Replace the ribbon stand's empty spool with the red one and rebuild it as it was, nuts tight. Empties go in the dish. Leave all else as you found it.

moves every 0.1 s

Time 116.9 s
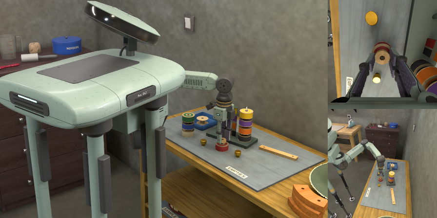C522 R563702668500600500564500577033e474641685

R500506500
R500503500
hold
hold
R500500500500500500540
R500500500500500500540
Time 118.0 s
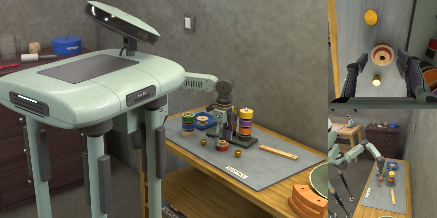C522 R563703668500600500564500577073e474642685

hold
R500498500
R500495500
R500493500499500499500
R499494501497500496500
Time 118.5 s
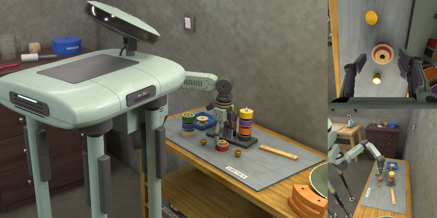C522 R563701668501600500564500577075e474641685

R498496502494500493500
R497497502490500490500
R497498503488500487500
R497498503488500485500
R496498503488500485500
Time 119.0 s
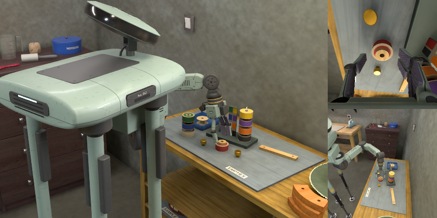C522 R561700669521596482564500577075e459653684

R496497503488500486500
R497498503490500489500
R497499502494500493500e487522495
R498500502497500496500
R499500501
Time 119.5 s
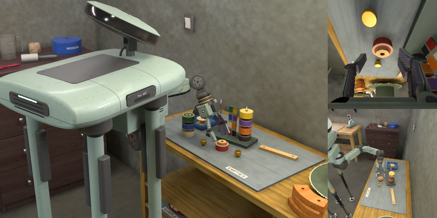C522 R560699671538587468564500577075e449667681

hold
hold
hold
hold
R502504499
R503509497
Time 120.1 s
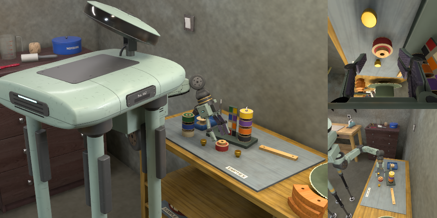C522 R560699671538587468564500577075e449667681

R505514495
R506517495
R506516495
R504511497
R502506498
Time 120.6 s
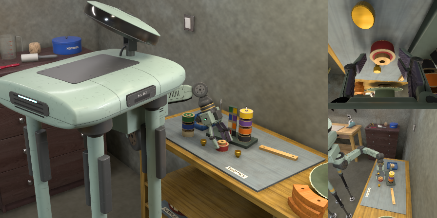C522 R563707668538587468564500577075e451671681

R501504499
hold
hold
R500499500500500500478
hold
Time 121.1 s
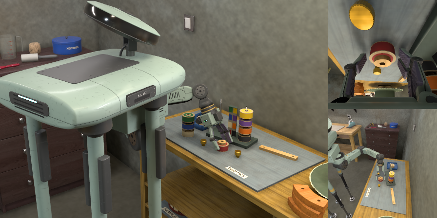C522 R563708668538587468564500577074e451671681

hold
hold
hold
hold
hold
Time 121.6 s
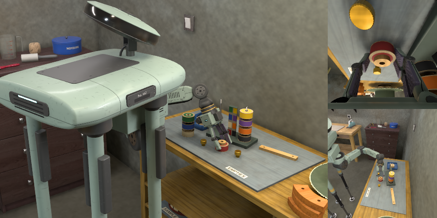C522 R563708668538587468564500577055e451671681

R500496500
R500490501
R500480501
R500470502
R500461505e507484503
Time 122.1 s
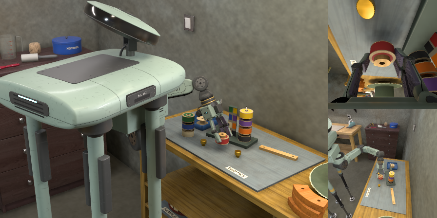C522 R563697669538587468564500577055e451666682

R501455509e507481503
R501453515
R501452520
R502455525
R502459529
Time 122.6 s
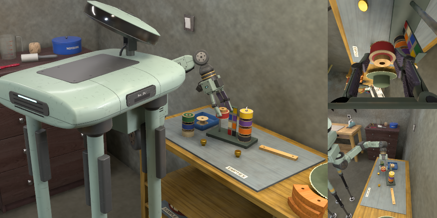C522 R563671679538587468564500577055e457653683

R502463535
R502468539
R502478539
R502488537500500500500
R502500529
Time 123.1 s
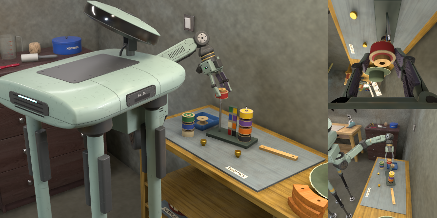C522 R564658699538586467565500576055e466644685

R501508519
R501509510
R500506504e500507501
hold
R500502500
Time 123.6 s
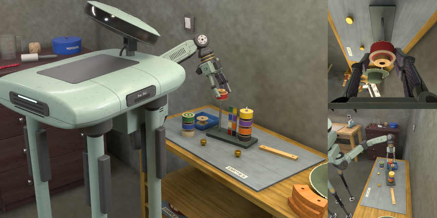C522 R564662703538587468564500577055e468647685

hold
R500500500
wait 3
R500501499
R501503499
R501505500
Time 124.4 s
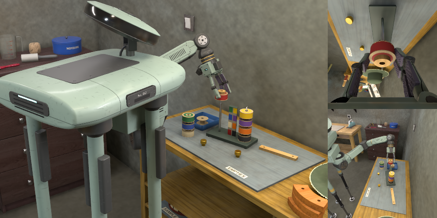C522 R564663703538587468564500577055e468647685

R500505500
R499505500
R500505500
R500505500
R500505500
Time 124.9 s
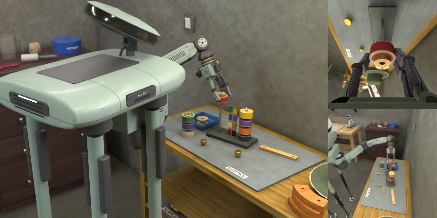C522 R564665703538587468564500577055e467648685

R500506500
R500506500
R500505500
R500504500
R500505500
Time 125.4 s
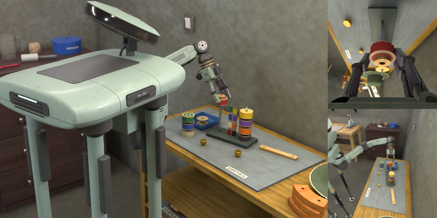C522 R564668703538587468564500577055e467650686

R500504500
hold
hold
R500505500
R500511500
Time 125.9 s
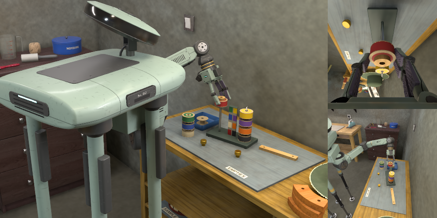C522 R565671703538587468564500577055e466651686

R500519500
R500526500
R500530501
R499530500
R500530500
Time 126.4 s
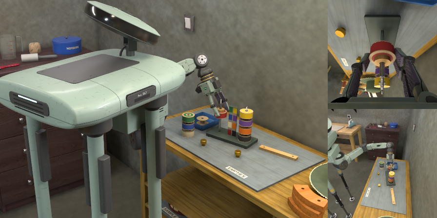C522 R564684703538587468564500577055e463659686

R500530500
R500531500
R499529500
R500523500e498516499
R500517500
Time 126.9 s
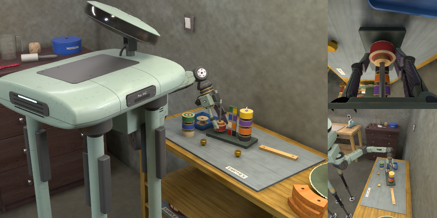C522 R564701703538587468564500577055e461667685

R500512500
R500507500
hold
R500501500
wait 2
R500501500500500500519
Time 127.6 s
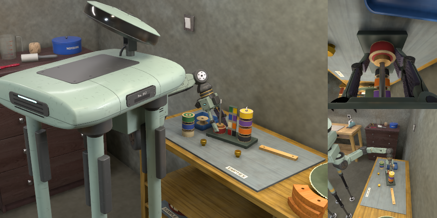C522 R564703703538587468564500577055e461669685

hold
hold
hold
hold
hold
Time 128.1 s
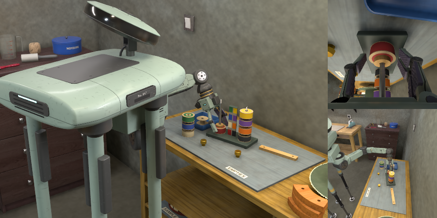C522 R564704703538587468564500577074e461670685

R499497501
R498491502
R496481504
R493470506
R486467507
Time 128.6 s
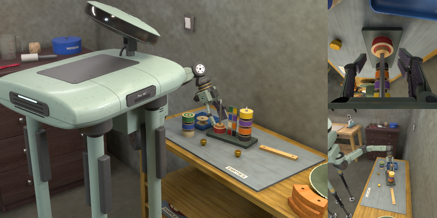C522 R562694705538587468564500577074e461665685

R478469508
R469474509
R459479510
R453483510
R451486510
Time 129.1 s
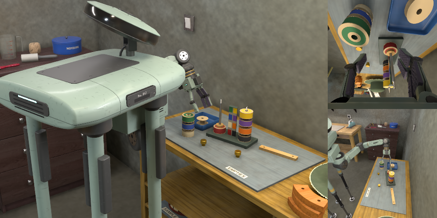C522 R541681710539587468564499577074e449659681

R451492509e472503487
R451499510e471499485
R457511508e472496484
R468523505e478504487
R480533503e484516490
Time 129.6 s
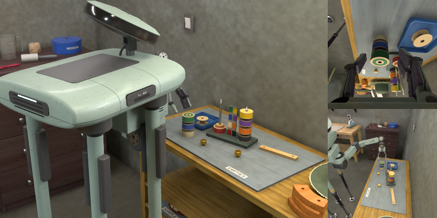C522 R519686714539586468564500577074e435660673

R491540500
R499537497
R504525495
R505513495
R504506496
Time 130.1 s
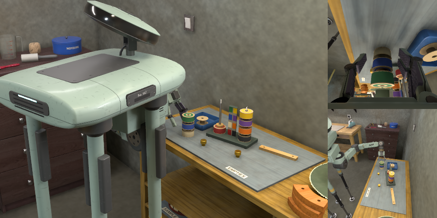C522 R519701712538587468564500577074e431668671

R503502498
hold
hold
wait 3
R503503497
R507506494
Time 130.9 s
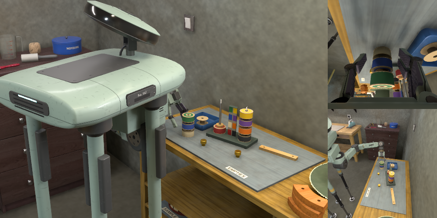C522 R520701711538587468564500577074e432669671

R513511489
R517514486
R515512487
R510508491
R506505494
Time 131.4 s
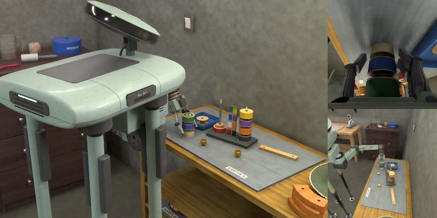C522 R527707705538587468564500577074e433672672

R503502498
R501501499
hold
R500500500500500500478
hold
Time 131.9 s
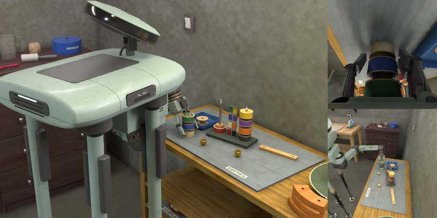C522 R528708704538587468564500577072e433672672

hold
hold
hold
hold
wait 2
R500498500
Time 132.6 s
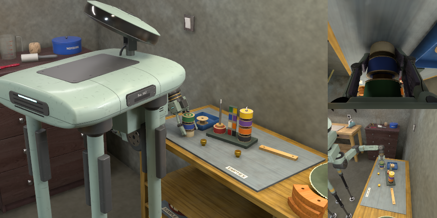C522 R528708704538587468564500577057e433672672

R500493500
R501484500
R501475500
R504465500e506486505
R509457500e511480509
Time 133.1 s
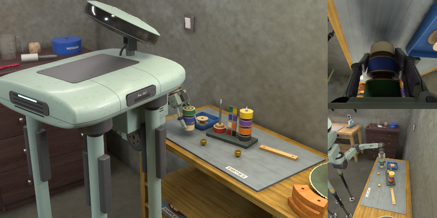C522 R529697705538587468564500577057e434667673

R515452499
R520452499
R525453499
R529456499
R533461499
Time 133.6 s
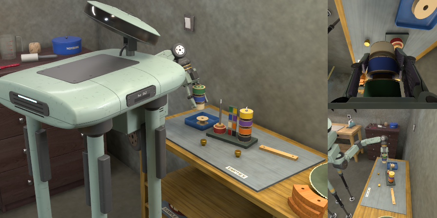C522 R540672704538587468564500576057e446651679

R538464499
R540472498
R538482498
R532493498
R522504499
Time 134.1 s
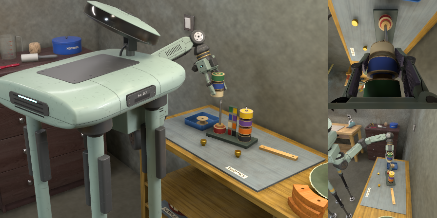C522 R561659703538587468565500576057e465641683

R512508500
R505507500
hold
R500501500
hold
hold
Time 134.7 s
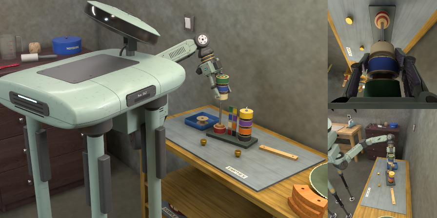C522 R564662703538587468564500577057e467642684

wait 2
R500500500
R500502500
R499504500
R499505500
R500505500
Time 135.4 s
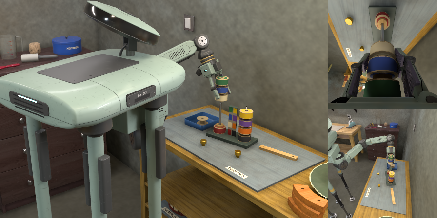C522 R564664703538587468564500577057e466643684

R500505500
R500505500
R500504500
R500504500
R500504500
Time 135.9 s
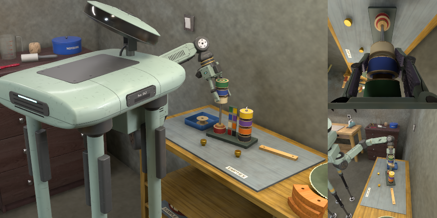C522 R564666703538587468564500577057e465644684

R500504500
R500505500
R500505500
R500504500
R500503500
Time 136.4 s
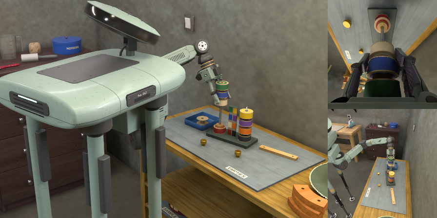C522 R564669703538587468564500577057e465646684

hold
hold
hold
R500503500e500506501
R500509500
R500517500
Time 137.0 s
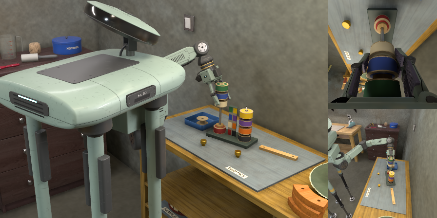C522 R564671703538587468564500577057e465648685

R499523500
R500527500
R500528500
R500528500
R499526500
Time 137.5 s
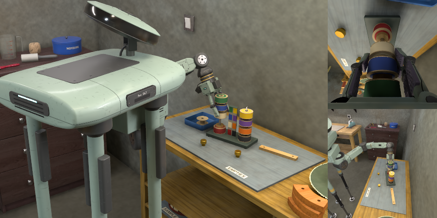C522 R564686703538587468564500577057e462656685

R499521500
R500515500
R500510500
R500506500
hold
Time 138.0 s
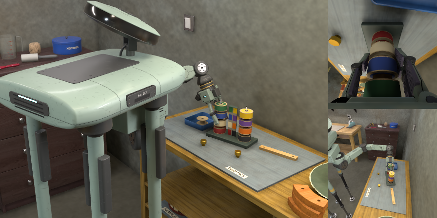C522 R564694703538587468564500577057e461660685

R500500500
hold
hold
R500500500500500500518
hold
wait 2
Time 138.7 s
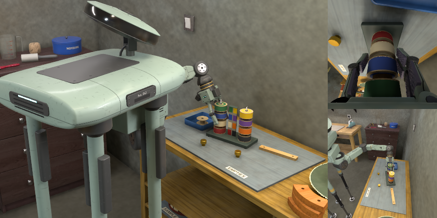C522 R564694703538587468564500577069e461660685

hold
hold
R497498502
R493495506
R486488512
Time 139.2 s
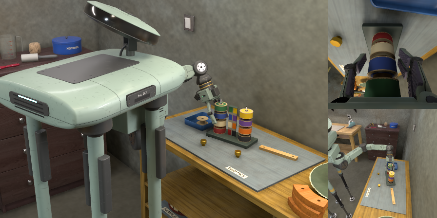C522 R563693705538587468564500577075e460659685

R479481518
R475472522
R474463522501500501500
R482461515502500503500
R494462505503500504500
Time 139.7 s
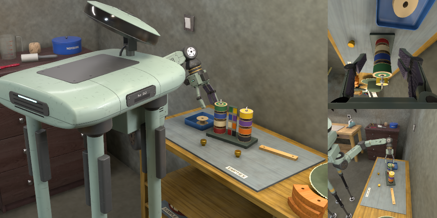C522 R551676715537588469564500577075e458650683

R511468491503500504467e515478500
R525474480504500505500e522478501
R535481471504500505500e525479501
R540488466504500505500e527481500
R540494466504500504500e528484500
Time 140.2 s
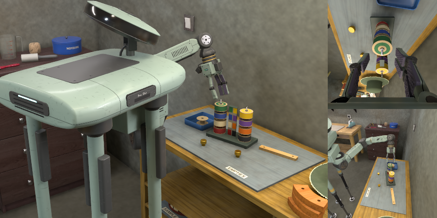C522 R562664705530592475564500577061e469638683

R541497465504500504500e531486499
R541500465504500504500
R542503464504500504500
R542505464503500504500
R540507466503500504500
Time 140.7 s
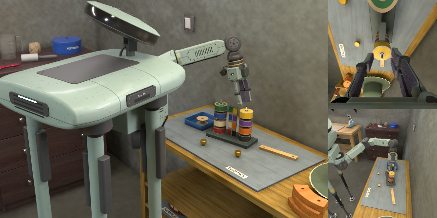C522 R587664684521596482564500577042e489630682

R540510466504500504500
R540513466504500504500
R539517467504500504500
R538521468504500504500
R535527470504500504500
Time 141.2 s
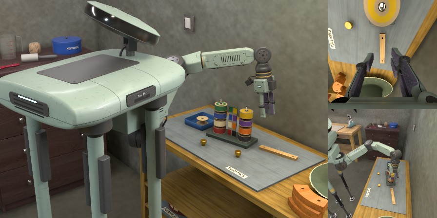C522 R609672666512599489564501577042e513628676

R531535474504500504500e537513489
R523541481504500503500
R515545487504500503500
R508541493504500504500
R503530497503500504500
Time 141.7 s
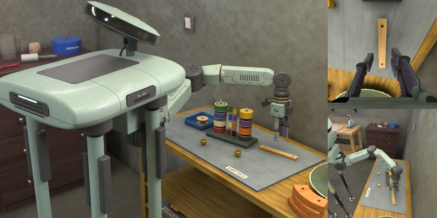C522 R621694656503600497564500577042e529635671

R501518499503500503500
R500510500
R500504500
R500501501500500500500
hold
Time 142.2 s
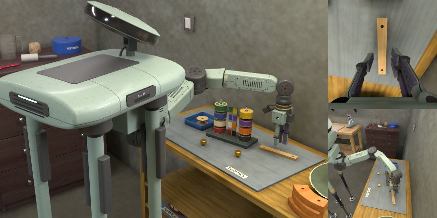C522 R621700656500600500564500577042e532637671

hold
hold
hold
R499504499
R499509499
R500516500
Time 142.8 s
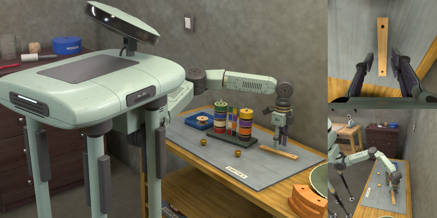C522 R621702656500600500564500577042e531638671

R500520500
R500518500
R500511500
R500506500
R500503500
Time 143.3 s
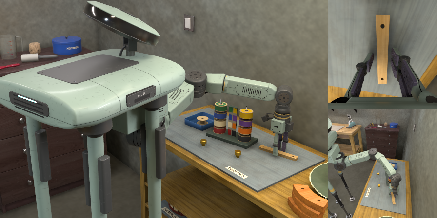C522 R621710656500600500564500577042e532641672

hold
hold
R500500500500500500478
hold
hold
hold
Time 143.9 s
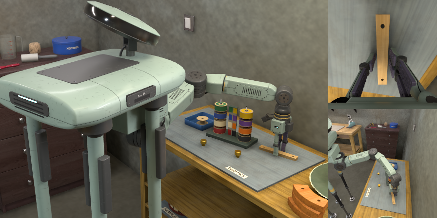C522 R621710656500600500564500577028e532642672

hold
hold
hold
R500500500500500500495
R500497500
R500492500
